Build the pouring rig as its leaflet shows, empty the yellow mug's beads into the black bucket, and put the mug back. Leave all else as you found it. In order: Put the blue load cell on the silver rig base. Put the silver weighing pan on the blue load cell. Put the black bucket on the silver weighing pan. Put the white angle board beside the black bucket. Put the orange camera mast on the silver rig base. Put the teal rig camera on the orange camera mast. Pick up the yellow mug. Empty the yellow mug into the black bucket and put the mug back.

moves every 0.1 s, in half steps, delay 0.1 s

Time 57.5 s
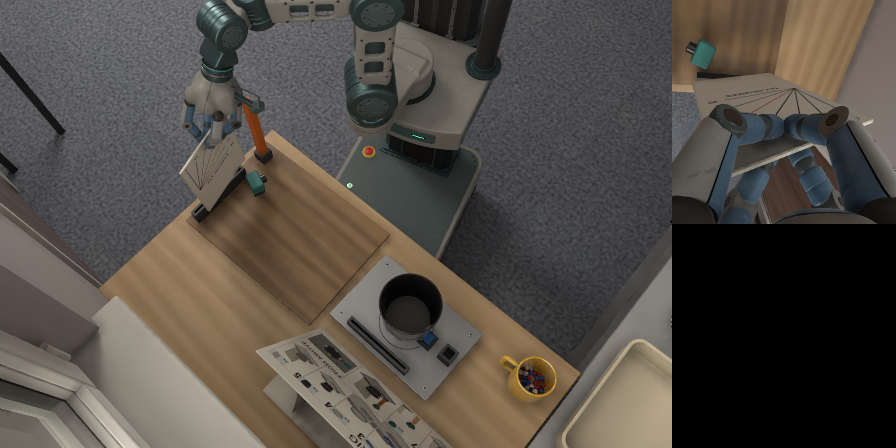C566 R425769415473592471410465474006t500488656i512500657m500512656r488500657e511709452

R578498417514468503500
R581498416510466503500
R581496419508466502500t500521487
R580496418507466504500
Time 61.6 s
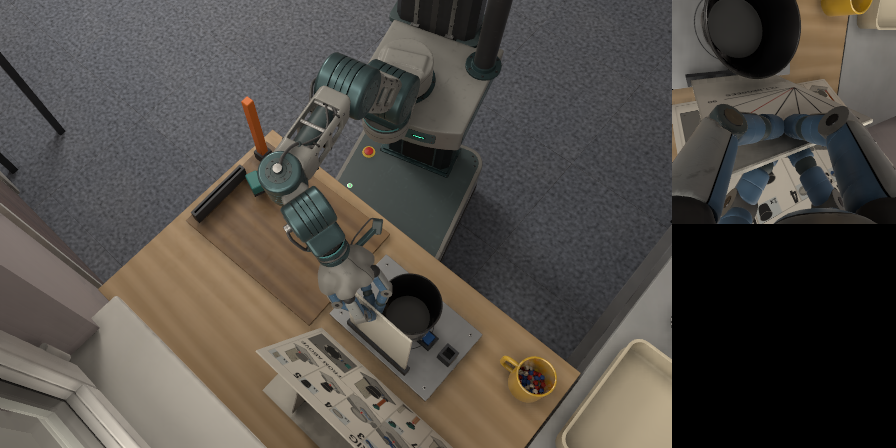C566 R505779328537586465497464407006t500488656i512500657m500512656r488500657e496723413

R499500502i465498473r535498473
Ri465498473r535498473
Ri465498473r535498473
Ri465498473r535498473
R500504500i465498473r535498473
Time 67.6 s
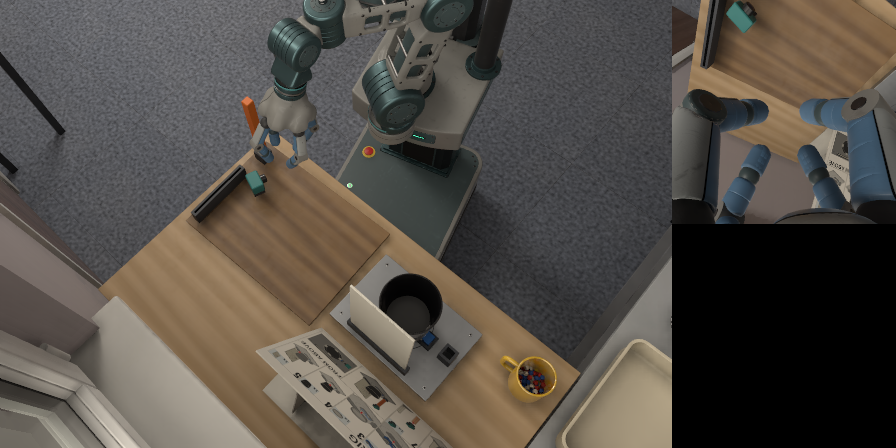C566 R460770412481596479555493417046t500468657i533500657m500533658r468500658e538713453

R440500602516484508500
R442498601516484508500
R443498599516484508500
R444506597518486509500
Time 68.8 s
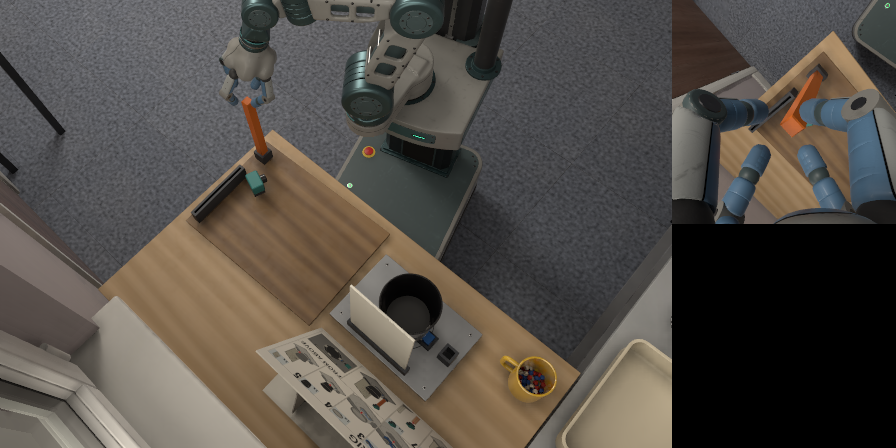C566 R437778452471596497573520435046t500468657i533500657m500533658r468500658e528713451

hold
R501518498
R499538497
R500546496502502501500
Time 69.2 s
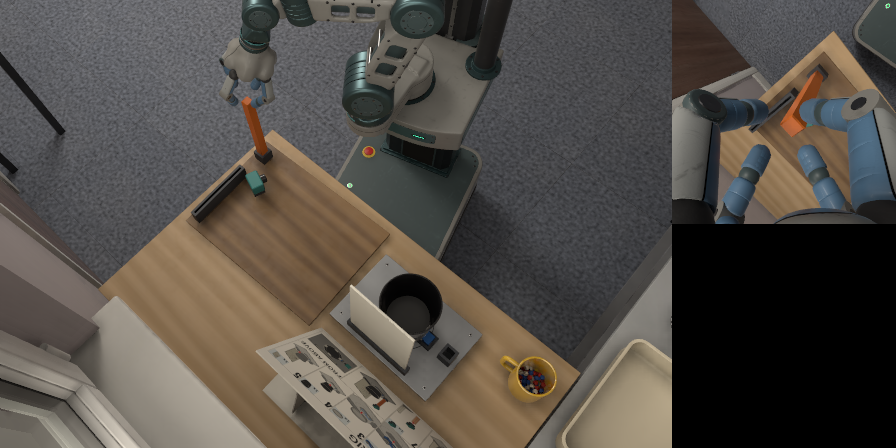C566 R437779452471596497573520435046t500468657i533500657m500533658r468500658e528713451

R502544496
R503536499
R500528500
R500516500
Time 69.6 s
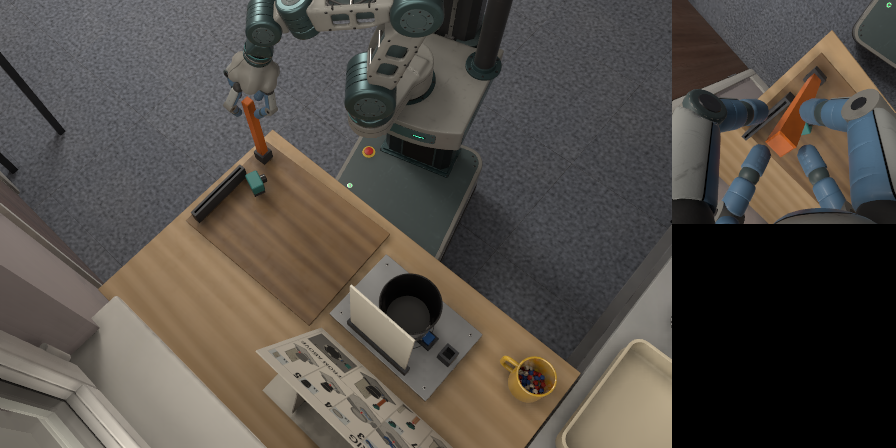C566 R437788451471596498573521434046t500468657i533500657m500533658r468500658e527713451

hold
hold
hold
Rt500505500i495500500m500494500r506500500
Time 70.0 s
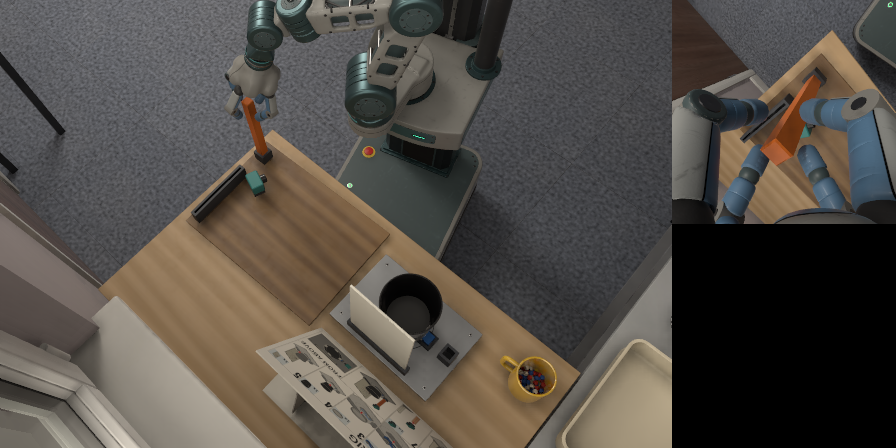C566 R437790451471596498573521434046t500468657i533500657m500533658r468500658e527713451

hold
Rt500505500i495500500m500494500r506500500
Rt500505500i495500500m500494500r506500500
Rt500505500i495500500m500494500r506500500
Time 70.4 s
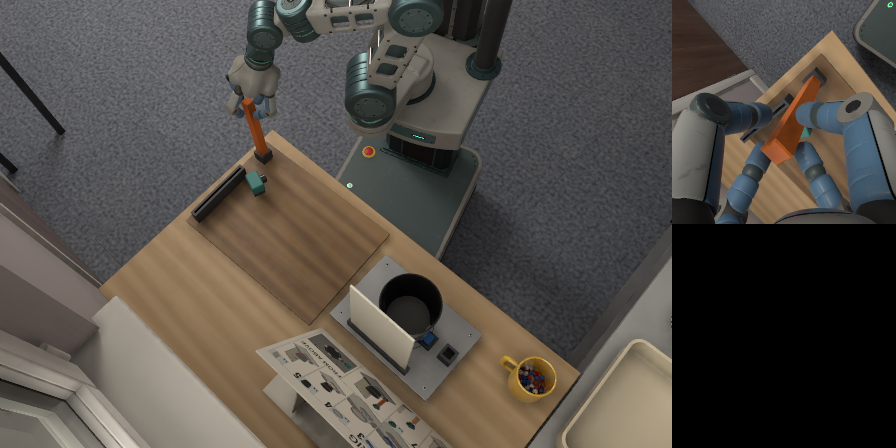C566 R437790451471596498572521434035t500473657i528500657m500527658r474500658e527713451

Rt500505500i495500500m500494500r506500500
Rt500505500i495500500m500494500r506500500
Rt500505500i495500500m500494500r506500500
Rt500505500i495500500m500494500r506500500
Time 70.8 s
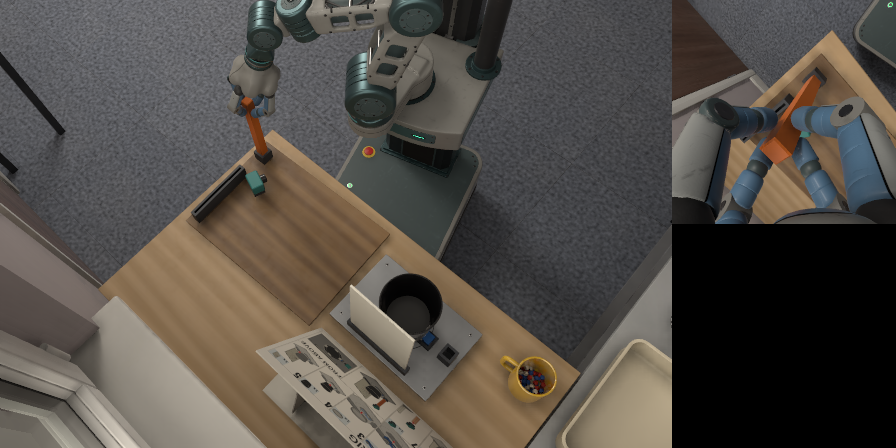C566 R437790451471596498572521434021t500479658i522500657m500520658r481500658e527713451

Rt500503500i495500500m500499500r506500500
Rt500502499i498500499m500497498r503500498
Rt500510494i485500492m500483491r516500491
Rt500519489i473500483m500470482r529500481
Rt500524485i465500476m500463474r536500474
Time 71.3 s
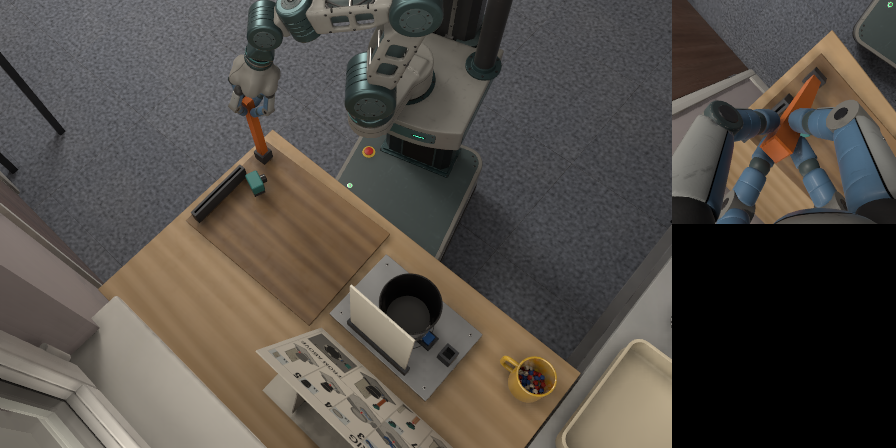C566 R437790451471596498573521434016t500482657i519500657m500517658r484500658e527713451

R499494502
R497474501i467500477m500465475
R497454501
R500446500t500520488i470500480m500468478r532500478
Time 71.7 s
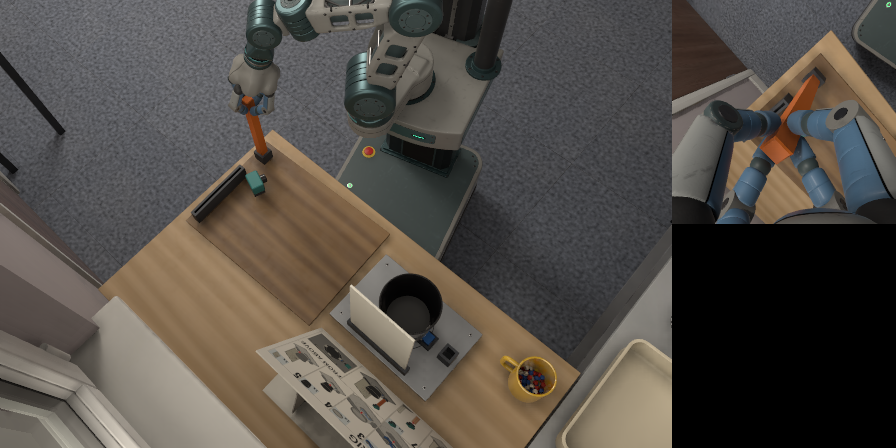C566 R437788451471596498573520434014t500483657i518500657m500516657r485500657e527713451

R500450500t500522486i467500477m500465475r535500474
R498468499
R500488500t500522487r535500475
R500498500
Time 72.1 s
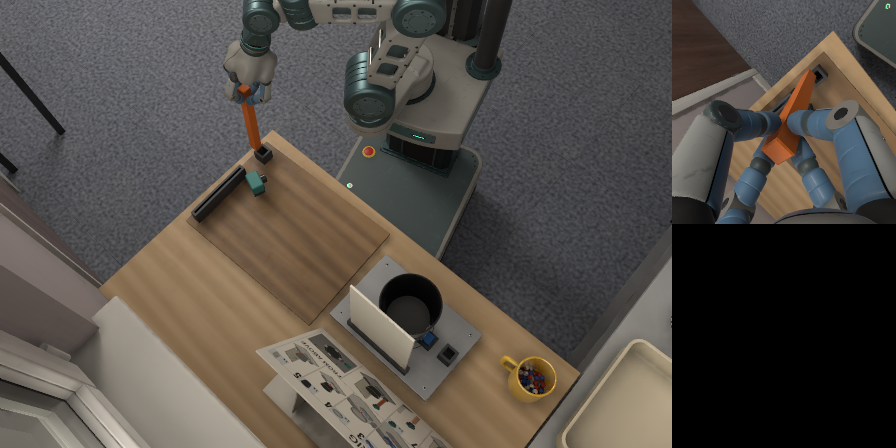C566 R437778451471596498572521434014t500483656i518500657m500516657r485500657e529713451

hold
hold
R508478489498492499500
R518460474496484495500e506502492
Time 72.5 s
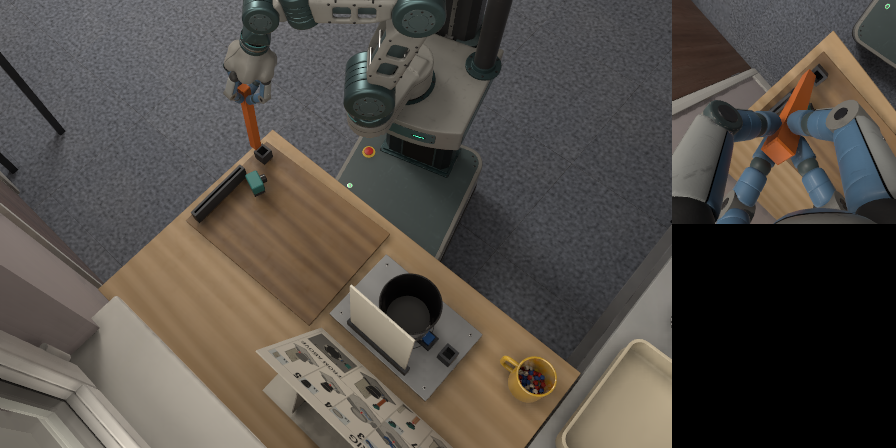C566 R437778451471596497573520435014t500483656i518500657m500516657r485500657e529713451

R538454450494476494500
R552460428494474494500
R563466416494474494500
R566474410494474494500
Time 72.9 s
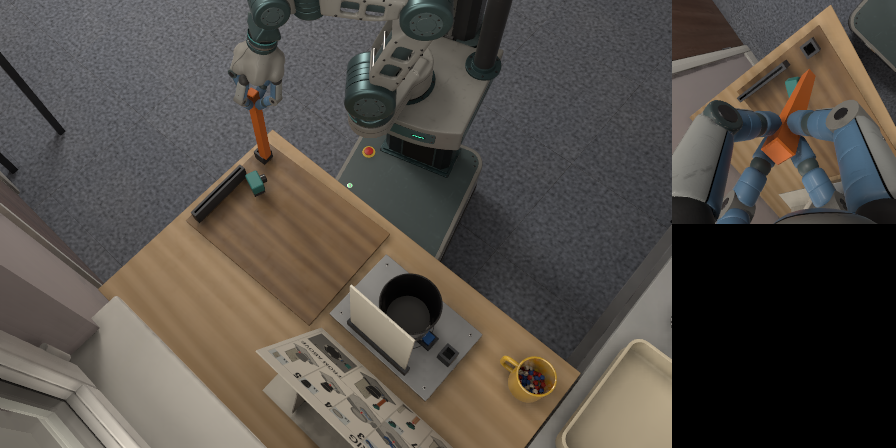C566 R446769440474596490583516446014t500483656i518500657m500516657r485500657e532714450

R564478409494474494500
R565480408494474494500
R565480408496474495500
R565478408495472497500
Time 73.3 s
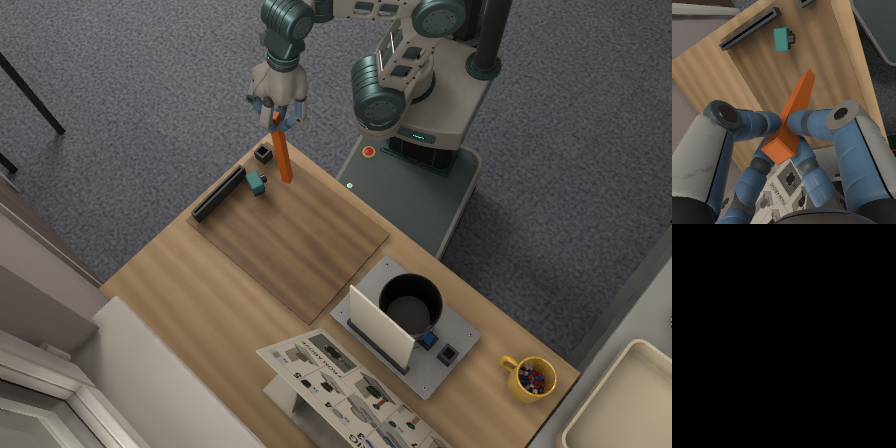C566 R459764421480596483592513462014t500483656i518500657m500516657r485500657e536715452

R565478408495472497500
R564476409495474497500e495488502
R565476408496474498500
R566476408496474500500
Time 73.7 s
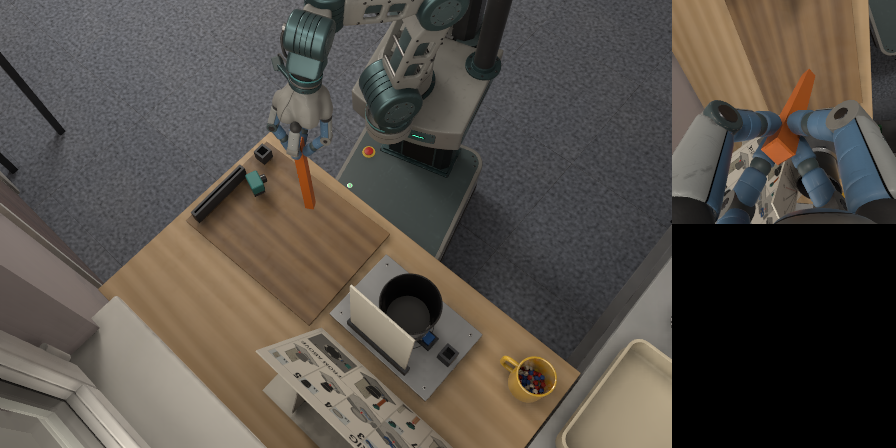C566 R473758402484596477597511479014t500483656i518500657m500516657r485500657e536712454

R566474410496474500500
R565472412493474501500
R566474410493474501500
R569474412493474501500t500521488
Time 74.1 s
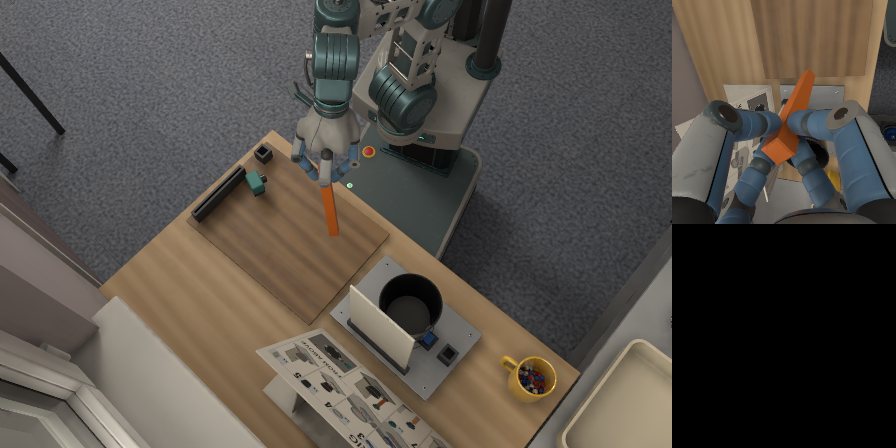C566 R486753384488595472599512497014t500483656i518500657m500516657r485500657e533710453

R569474412493476501500
R568474414493476501500
R570476415493476501500
R571476417493476501500
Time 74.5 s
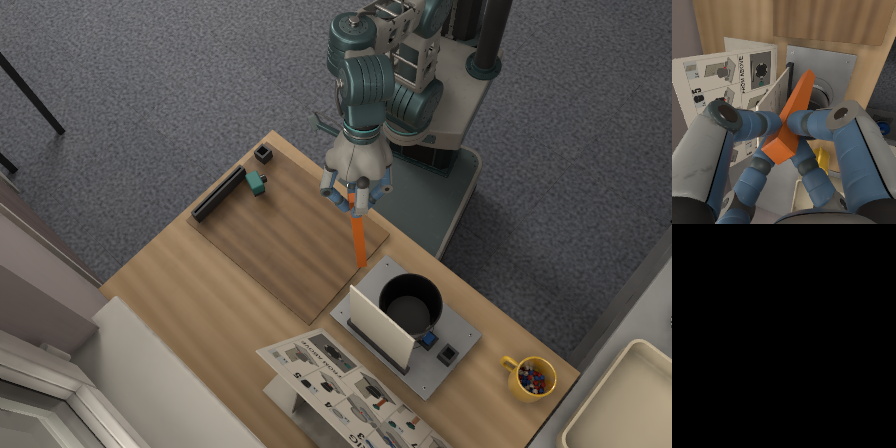C566 R501747365492594467598513514014t500483656i518500657m500516657r485500657e528709446

R572478416493476501500
R572482416493476501500
R573490417493476501500
R575496418492476503500
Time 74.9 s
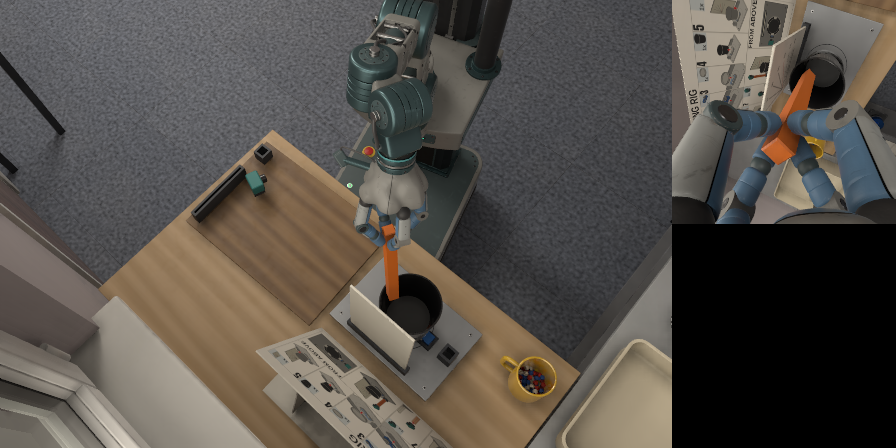C566 R516743348497593463594515530014t500483656i518500657m500516657r485500657e522710435

R579504419494474503500
R578516421497474505500
R572534427502474505500
R570552435504474505500i466501476m500464474r535501474
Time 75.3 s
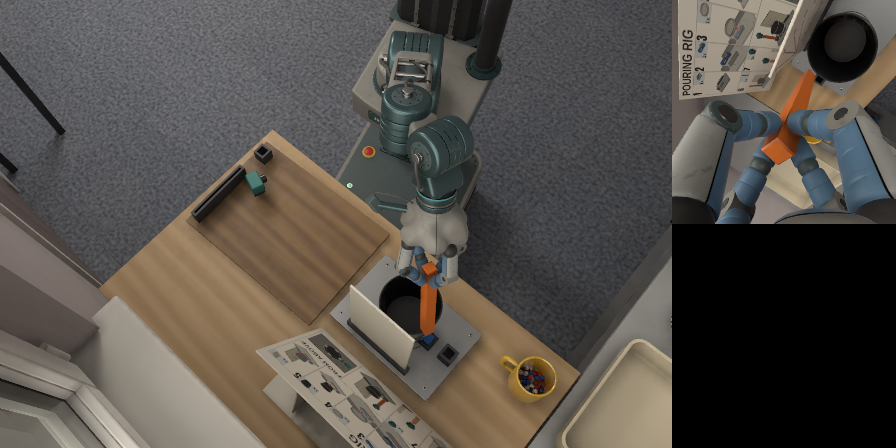C566 R532746331501592461587518546014t500483656i518500657m500516657r485500657e525715420

R564568448508474506500
R552582457510474507500
R539592469514474507500
R527594478516478508500
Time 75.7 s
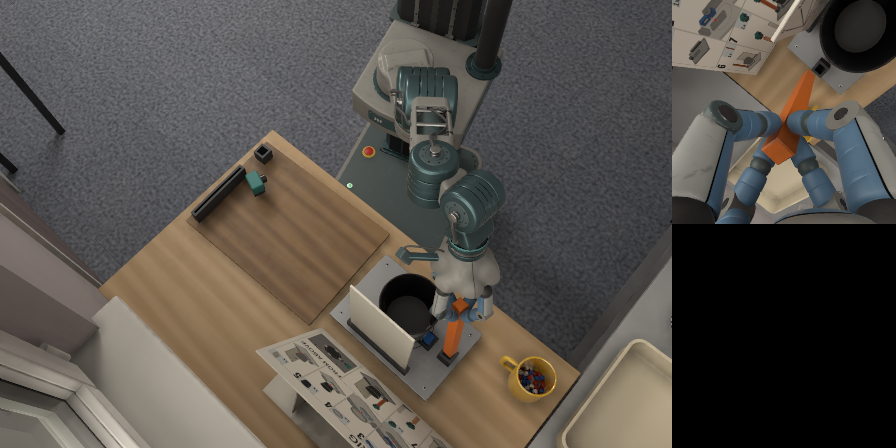C566 R545762321503595468576518563014t500483656i518500657m500516657r485500657e532724405

R513578489512484507500
R505556496508490502500
R499530502
hold
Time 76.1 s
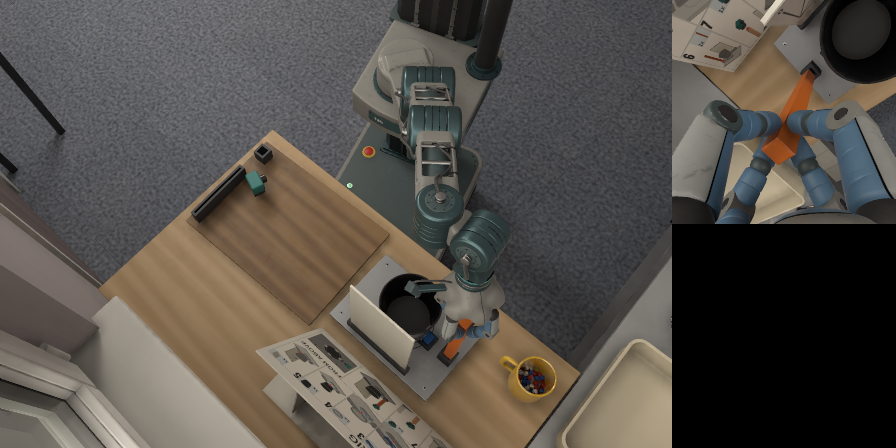C566 R548777319503597477568515572014t500483656i518500657m500516657r485500657e534734395

hold
R502498501
hold
hold
R502502501t500520489i466501476r535501474
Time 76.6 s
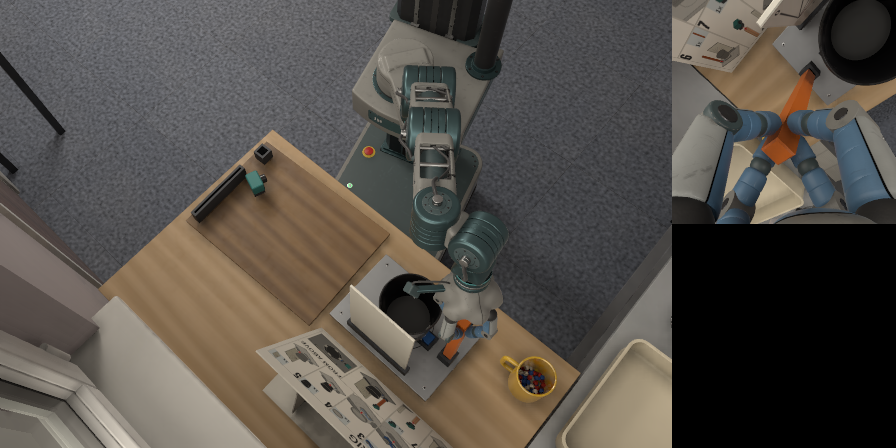C566 R548777320503597477568515572014t500483656i518500657m500516657r485500657e534735395

R501504503
R499506502
R500508500
R500510500
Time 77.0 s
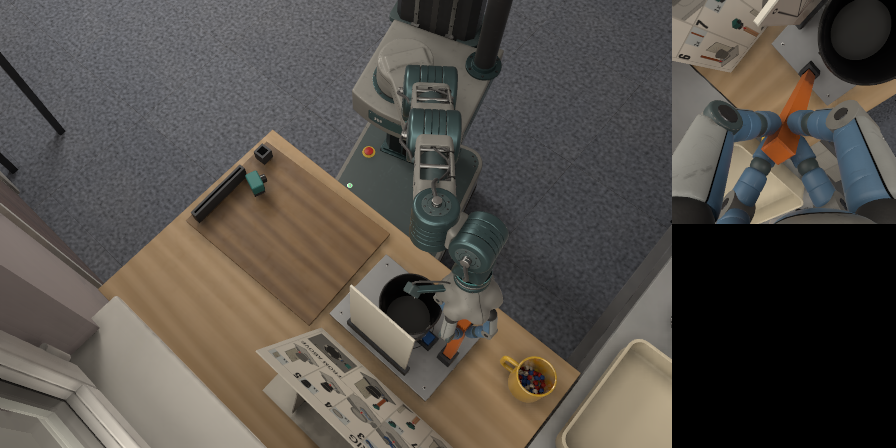C566 R548778320503597477568515572014t500483656i518500657m500516657r485500657e534736395

R500508500
hold
hold
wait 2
R499514502e494514490
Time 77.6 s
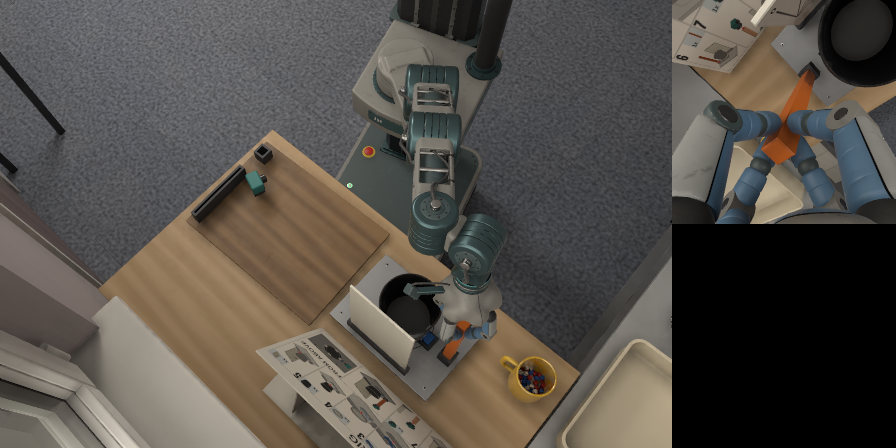C566 R548780320503597477568515572014t500483656i518500657m500516657r485500657e534737394

R499530502
R500538500
R502532501e512528495
R501524503e515522501
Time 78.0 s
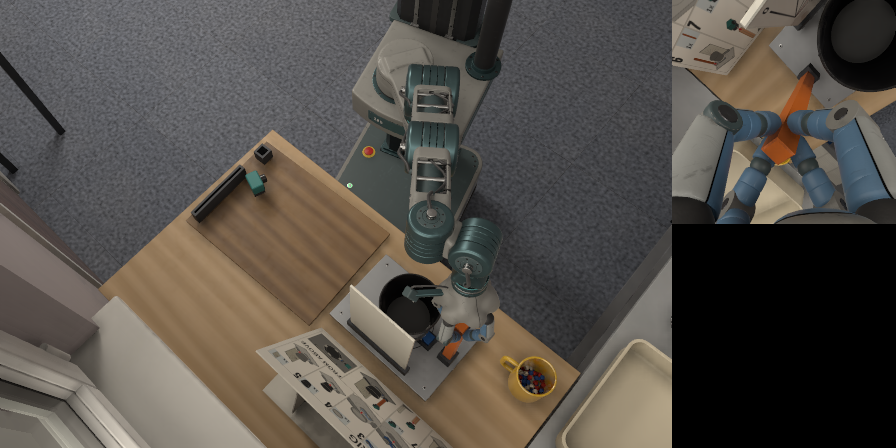C566 R548784320503597477568515572014t500483656i518500657m500516657r485500657e534742391

R499518502502500501500e511518501
R500510500i466501476r535501474
Ri466501476r535501474
Ri466501476r535501474
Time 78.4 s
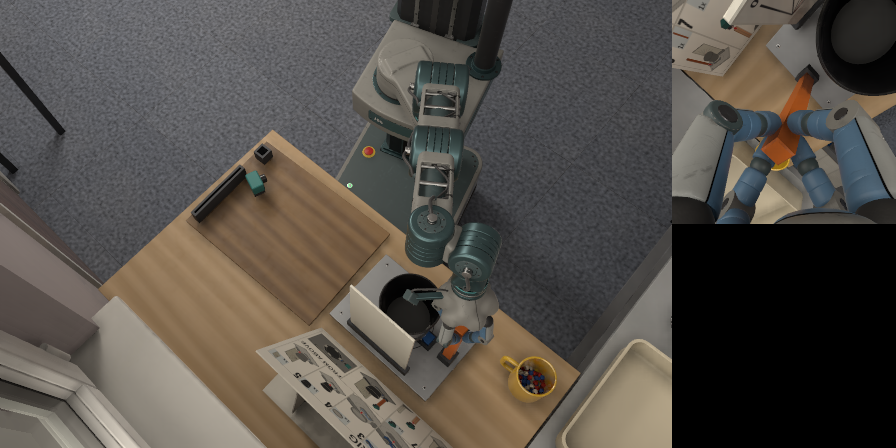C566 R548788320503597477568515572014t500483656i518500657m500516657r485500657e536745391

Ri466501476r535501474
Ri466501476r535501474
R498504499500500500500t500510495i481501490m500480489r519501489
Rt500501500i499500500m500499500r499500500
Rt500498500i502500500m500502500r498500500
Rt500496500i504500500m500504500r496500500
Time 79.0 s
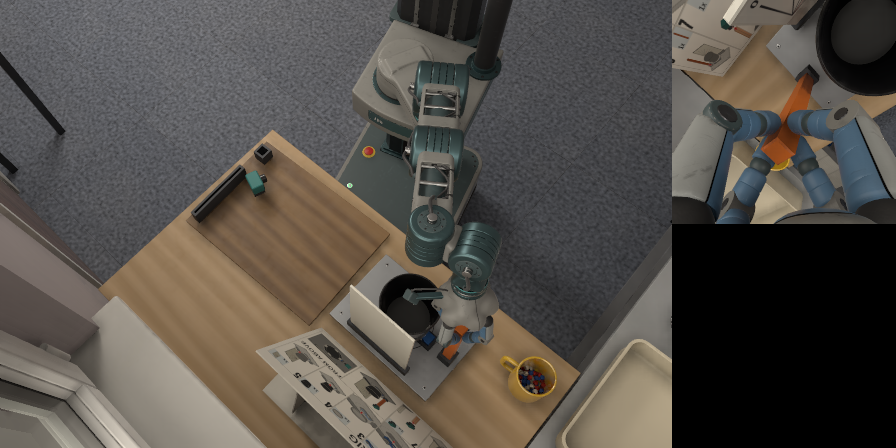C566 R548788320503597477568515572015t500482657i518500657m500517658r484500658e536745391

Rt500489499i511500499m500512499r488500499
Rt500487500i513500500m500514499r485500499
R499500502t500492501i508500501m500510500r490500500
Rm500504500
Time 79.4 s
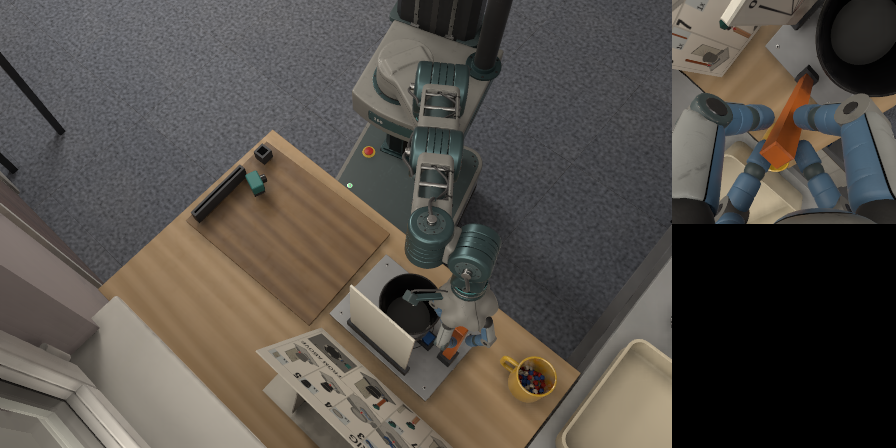C566 R548789320503597477568515572036t500472656i528500657m500527657r473500657e536746391

R500498500
R500496500
R500482500e504482509
R500462500e504462518
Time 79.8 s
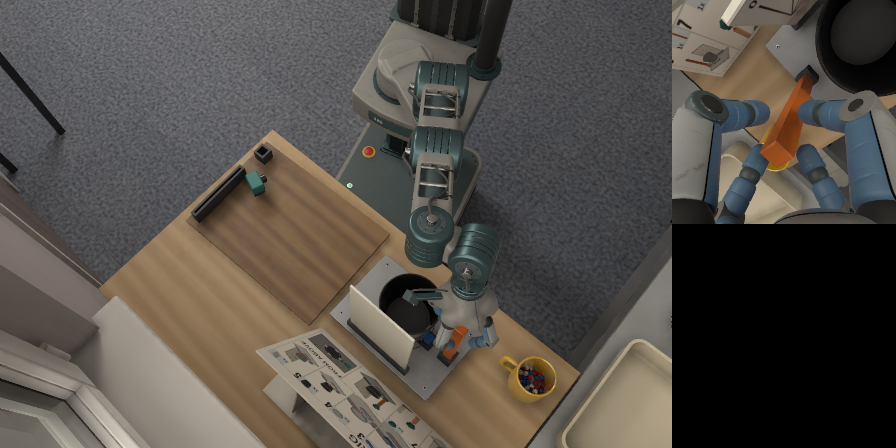C566 R548788320503597477568515572043t500469657i531500658m500531657r469500657e536746391

R500448500
R500448500
R498462499
R500480500
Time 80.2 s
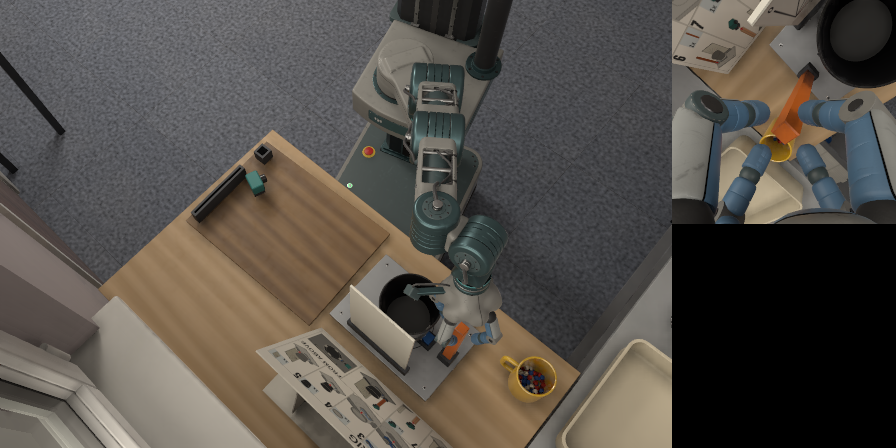C566 R548779320503597478568515572042t500469657i531500658m500531657r469500657e535737395

hold
hold
hold
hold
Re512498507
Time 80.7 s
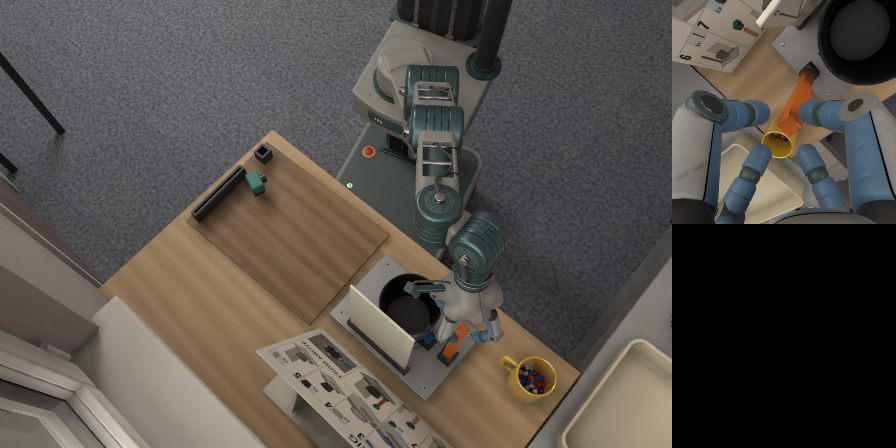C566 R548777320503597477568515572042t500469657i531500658m500531657r469500657e535735396

Re524496515
Re528494519
Re527494521
Re527494521
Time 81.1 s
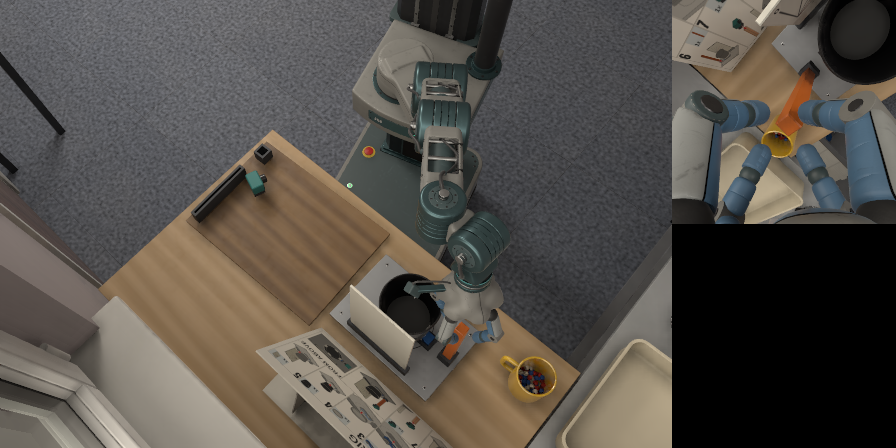C566 R548777320503597477568514572042t500469657i531500658m500531657r469500657e538734398

Re525494518
Re525490518
Re519488515
Re515484515
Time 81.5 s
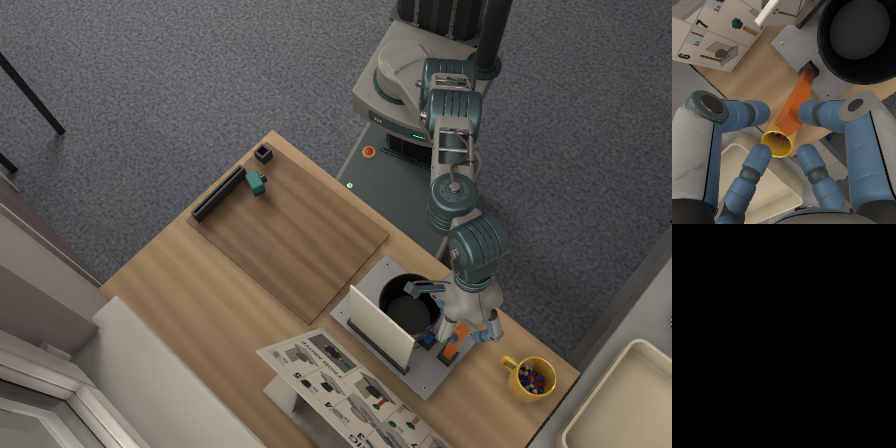C566 R548777320503597477568514572042t500469657i531500658m500531657r469500657e543731402

Re509482514
Re502480510
R496492503497504501500t500490500i510500499m500510500r491500500e498478512
R491480509496512498500t500486500i514500499m500514500r486500500e495476522
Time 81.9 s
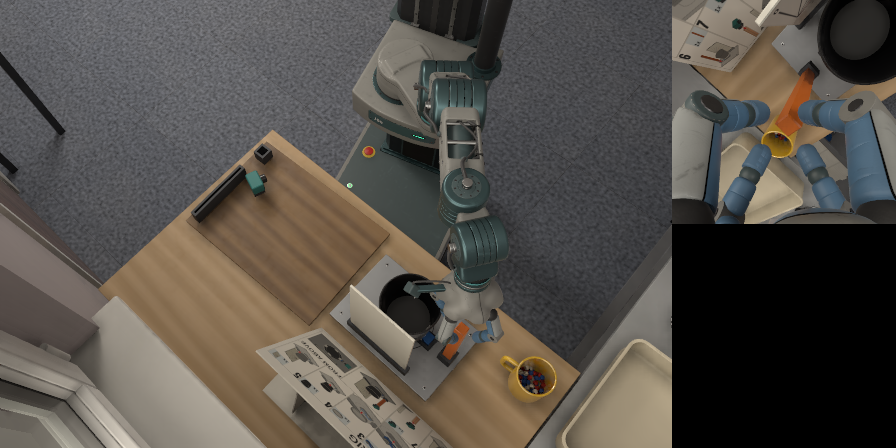C566 R548777320503597477568515572042t500469657i531500658m500531657r469500657e544728405

R480474521495520497500i512500500r488500500
R462484541493526496500
R450498557493530496500
R441508564494528494500
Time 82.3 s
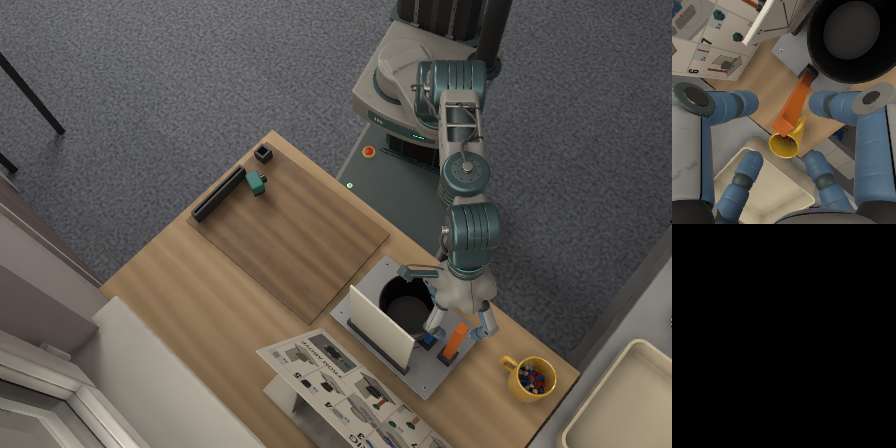C566 R544774324502596473577516562069t500456657i544500657m500544657r456500658e544721413

R441516560496526495500
R446520555496524495500
R452518552497522496500
R458516546499518497500
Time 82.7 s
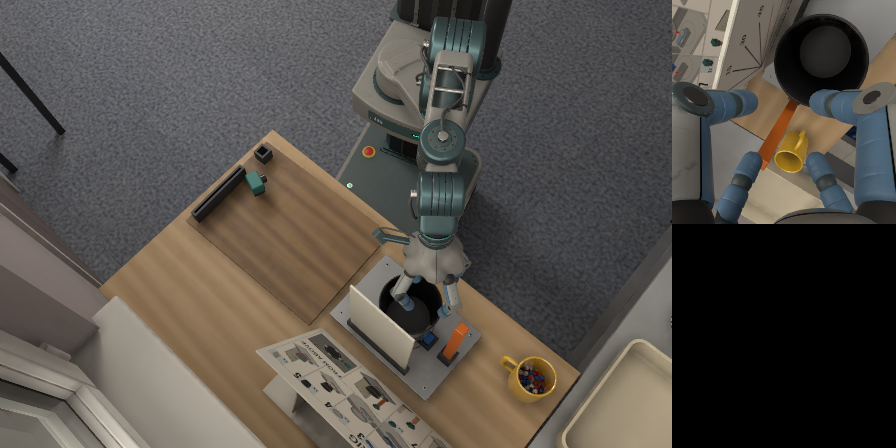C566 R532777336500595469588515545070t500455657i544500658m500545657r456500658e543714428

R462514537499516497500
R468512531499514497500
R471510530501512498500
R473510529501510498500
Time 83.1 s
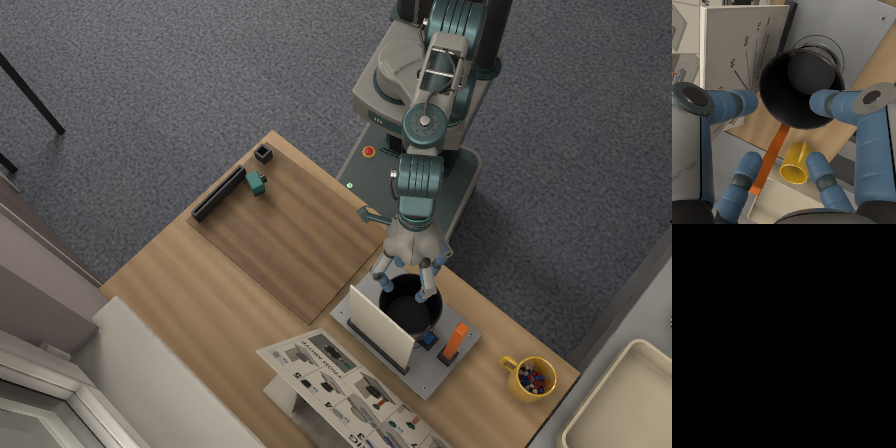C566 R524780344498595467593513534070t500455657i544500658m500545657r455500658e543712435

R474510527501510498500
R473510526501512498500
R470510527501514498500
R468510531499514497500
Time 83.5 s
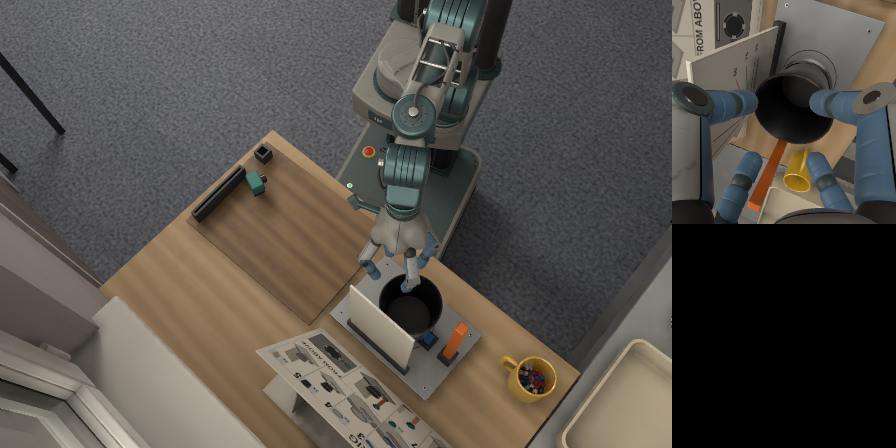C566 R518782350497595468596512527070t500455657i544500658m500545657r455500658e543711439

R462512537499516497500
R452518547499522497500
R442522558500528496500
R431524570501532494500
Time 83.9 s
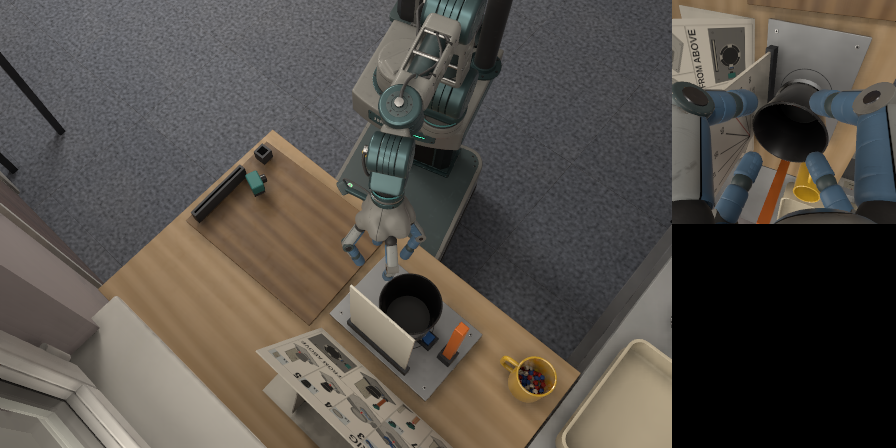C566 R510785358495594468598510515070t500455657i544500658m500545657r455500658e543710443

R424528575503534495500
R421530576503536495500e502500510
R422530574502536496500
R423530577502536496500
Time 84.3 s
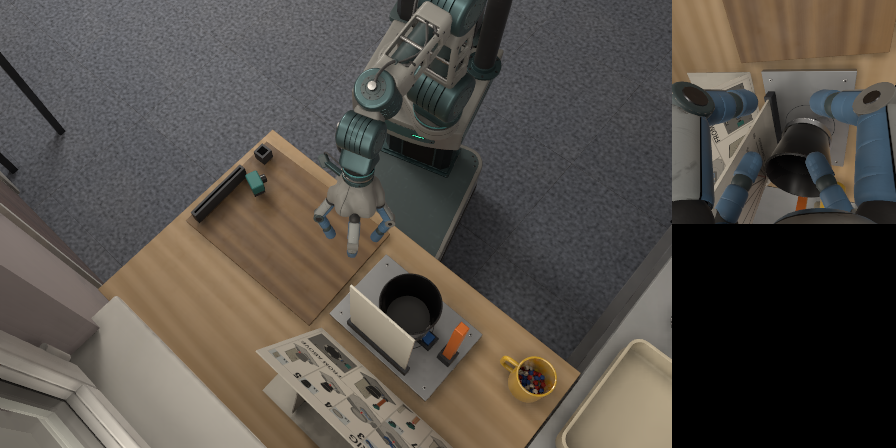C566 R495790373492595470599506490070t500455657i544500658m500545657r455500658e543710447

R421532576504536497500
R421532576504536497500
R422532574504536497500
R422532574504536497500
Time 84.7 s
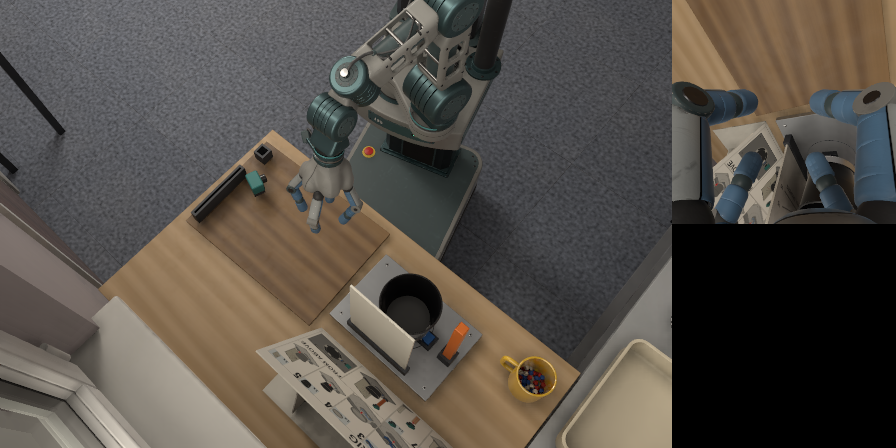C566 R479797389487596474594504465070t500455657i544500658m500545657r455500658e540710447

R421534573505536498500
R421532573507536499500
R421532573507536499500
R420532571509534500500
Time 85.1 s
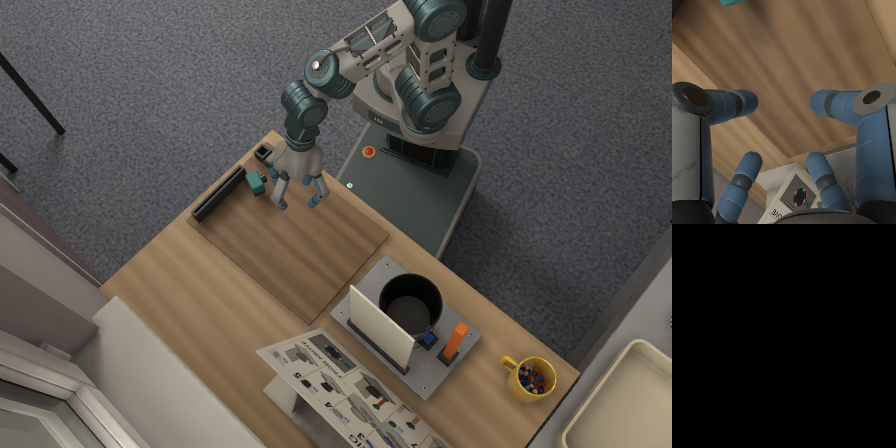C566 R462804404483597481582503443070t500455657i544500658m500545657r455500658e532710445

R422534570511534501500
R423536568512536504500
R430540560513536505500
R443546549515536506500
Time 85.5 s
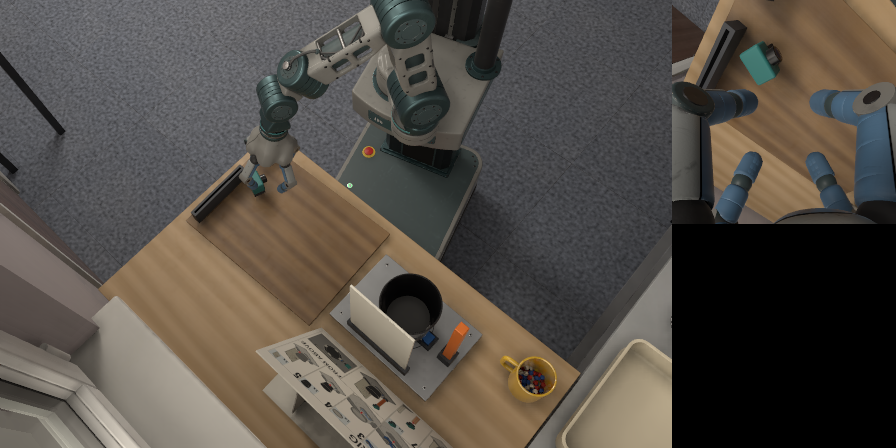C566 R446811420479597492565508424070t500455657i544500658m500545657r455500658e519711443

R457546534515532506500
R477544517511522506500
R490534506507514504500
R500518500
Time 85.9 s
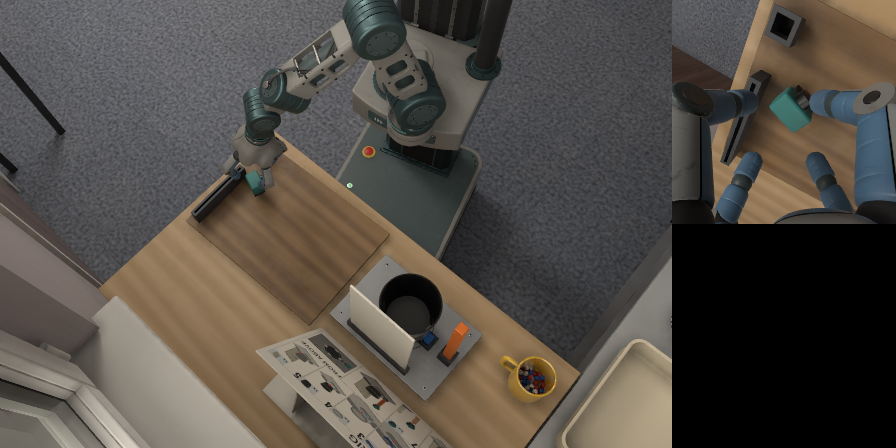C566 R436820428476597506546517413070t500455657i544500658m500545657r455500658e507714439

R501504498
hold
hold
R500520500
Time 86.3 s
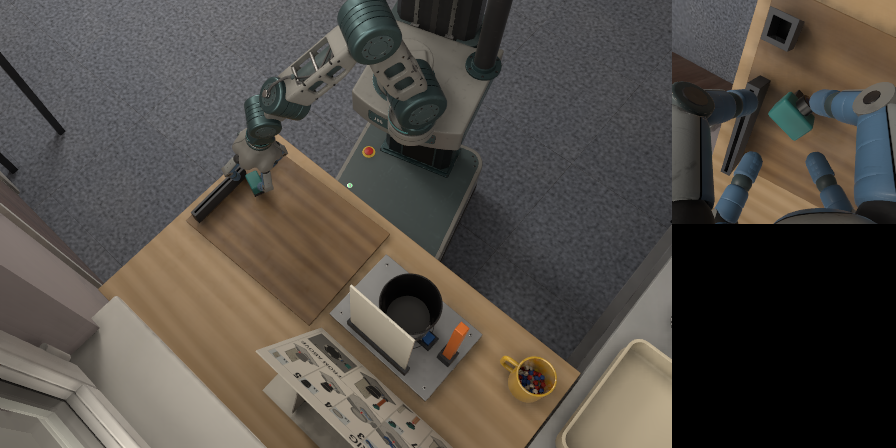C566 R436823428475597508544518412070t500455657i544500658m500545657r455500658e506715438

R500540500e484516492
R500548500
R501546498499500502500
R500538500
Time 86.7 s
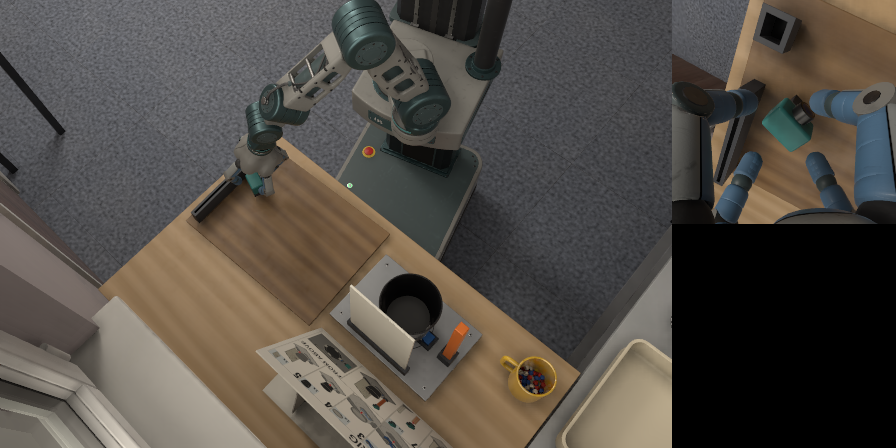C566 R436829428476597508544518412070t500455657i544500658m500545657r455500658e503717436

R500528500
R500514500
hold
hold
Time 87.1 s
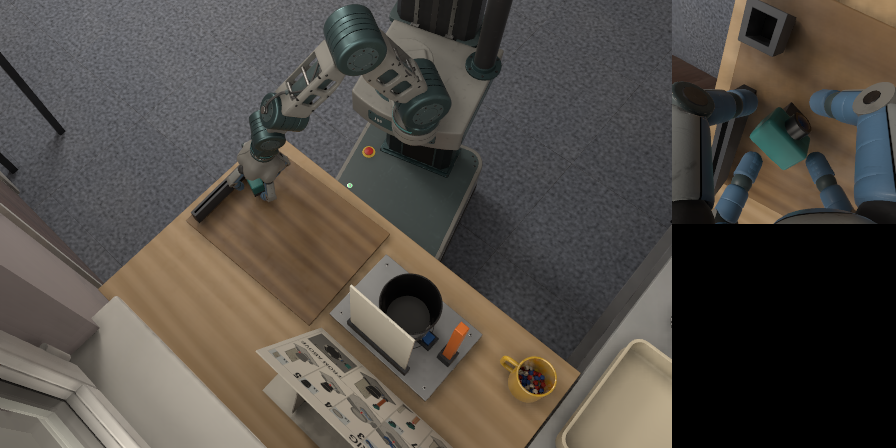C566 R436835428475596508544518412070t500455657i544500658m500545657r455500658e499719435

R500500500
hold
Rt500505500i495500500m500495500r505500500
hold
Rt500505500i494500500r505500500
Rt500505500i494500500m500495500r505500500
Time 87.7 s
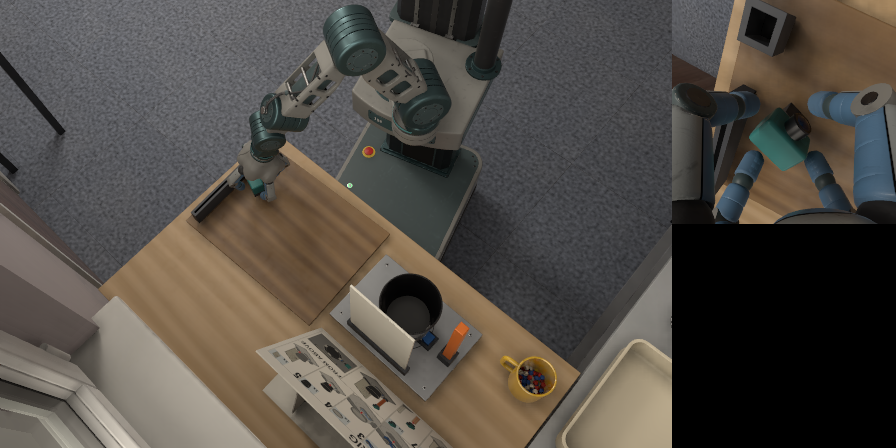C566 R436836428475596508544518412063t500459657i541500658m500542657r459500658e499720435

Rt500505500i495500500r505500500
Rt500505500i494500500m500495500r505500500
Rt500505500i495500500m500496500r505500500
Rt500505500i495500500m500496500r505500500
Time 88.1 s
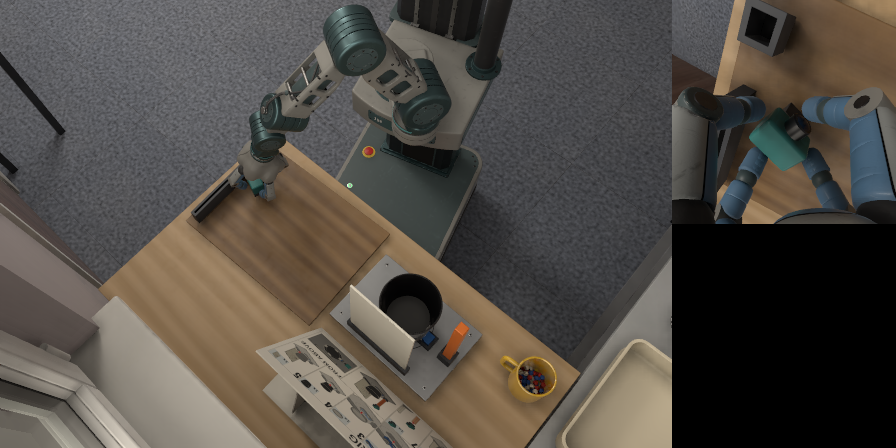C566 R436836428475596508544518412053t500465657i535500658m500537657r464500657e499720435

Rt500505500i495500500m500495500r505500500
Rt500501500i494500500m500500501r505500500
Rt500503499i495500498m500496499r504500499
Rt500508496i487500494m500487495r512500495
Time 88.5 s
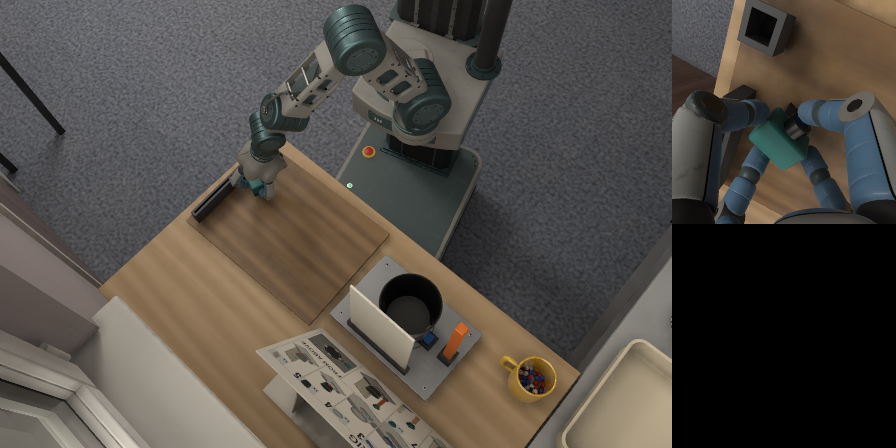C566 R436835428475596508544518412047t500469658i531500658m500535658r469500658e499720435

Rt500514494i479500490m500478491r520500491
Rt500515494i476500489m500476490r523500489
R500494500r522500490
R500484500
